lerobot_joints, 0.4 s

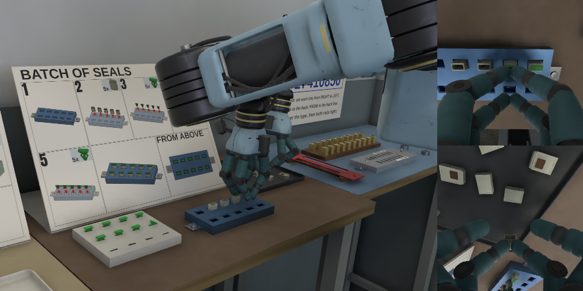R joints 47 68 -66 110 78 -72 -149, 421 -267 45, 2 19 -98, -99 -13 -4, 37, tips 19 -26 111, 19 27 111, -19 8 128, -19 -8 128. L joints 66 1 -90 84 -114 87 -23, 385 -87 49, 0 0 -100, -29 -96 0, 0, tips 19 8 131, 19 -7 131, -19 -7 130, -19 7 130. Torso joints 738. Base. Camera 2 727 394, 46 -84 -27, -86 -50 8
{"right_j1.pos": 46.8, "right_j2.pos": 67.8, "right_j3.pos": -66.1, "right_j4.pos": 110.0, "right_j5.pos": 77.5, "right_j6.pos": -71.9, "right_j7.pos": -148.9, "right_grip.pos": 33, "right_thumb_x.pos": 18.6, "right_thumb_y.pos": -26.5, "right_thumb_z.pos": 110.8, "right_index_x.pos": 18.6, "right_index_y.pos": 26.6, "right_index_z.pos": 110.9, "right_middle_x.pos": -18.6, "right_middle_y.pos": 8.3, "right_middle_z.pos": 128.3, "right_ring_x.pos": -18.6, "right_ring_y.pos": -7.9, "right_ring_z.pos": 128.2, "left_j1.pos": 66.2, "left_j2.pos": 0.9, "left_j3.pos": -89.8, "left_j4.pos": 83.8, "left_j5.pos": -113.7, "left_j6.pos": 87.4, "left_j7.pos": -23.3, "left_grip.pos": 0, "left_thumb_x.pos": 18.5, "left_thumb_y.pos": 7.8, "left_thumb_z.pos": 130.7, "left_index_x.pos": 18.6, "left_index_y.pos": -7.2, "left_index_z.pos": 130.5, "left_middle_x.pos": -18.6, "left_middle_y.pos": -6.8, "left_middle_z.pos": 130.4, "left_ring_x.pos": -18.6, "left_ring_y.pos": 6.7, "left_ring_z.pos": 130.4, "t1.pos": 738.4, "forward.pos": 0.0, "left.pos": 0.0, "turn_left.pos": 0.0}

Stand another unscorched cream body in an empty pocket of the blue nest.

{"right_j1.pos": 51.8, "right_j2.pos": 61.8, "right_j3.pos": -71.3, "right_j4.pos": 123.9, "right_j5.pos": 57.1, "right_j6.pos": -75.3, "right_j7.pos": -145.4, "right_grip.pos": 33, "right_thumb_x.pos": 18.6, "right_thumb_y.pos": -26.2, "right_thumb_z.pos": 110.6, "right_index_x.pos": 18.6, "right_index_y.pos": 26.1, "right_index_z.pos": 110.2, "right_middle_x.pos": -18.6, "right_middle_y.pos": 3.2, "right_middle_z.pos": 126.2, "right_ring_x.pos": -18.6, "right_ring_y.pos": -2.9, "right_ring_z.pos": 126.1, "left_j1.pos": 68.4, "left_j2.pos": 13.0, "left_j3.pos": -87.5, "left_j4.pos": 93.2, "left_j5.pos": -111.1, "left_j6.pos": 88.9, "left_j7.pos": -26.8, "left_grip.pos": 5, "left_thumb_x.pos": 18.5, "left_thumb_y.pos": 10.8, "left_thumb_z.pos": 131.2, "left_index_x.pos": 18.6, "left_index_y.pos": -10.5, "left_index_z.pos": 130.9, "left_middle_x.pos": -18.6, "left_middle_y.pos": -10.6, "left_middle_z.pos": 131.1, "left_ring_x.pos": -18.6, "left_ring_y.pos": 10.3, "left_ring_z.pos": 131.0, "t1.pos": 738.7, "forward.pos": 0.0, "left.pos": 0.0, "turn_left.pos": 0.0}
